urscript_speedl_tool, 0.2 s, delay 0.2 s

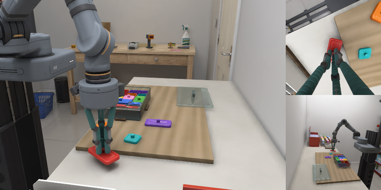R -113 361 586, 0 100 0, -19 0 98, 11. Base. Camera 409, 0 33 95, 100 0 0

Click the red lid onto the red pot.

speedl(in_tool([-0.027, 0.205, -0.085, -0.02, 0.01, 0.42]), a=5)
rq_move(254)
set_base([0.000, 0.000, 0.00])
